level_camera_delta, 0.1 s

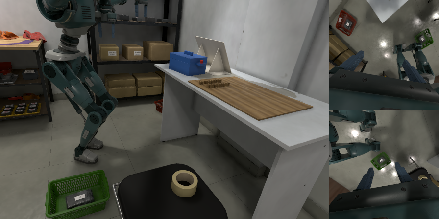R -322 130 1211, 0 100 0, 100 0 1, 60. L -174 13 1651, 1 100 -1, -44 0 -90, 110. Base. Camera 1119, 3 43 90, 100 -7 0

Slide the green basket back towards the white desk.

R501500501500500500500 L501500500500500500500 B487484500
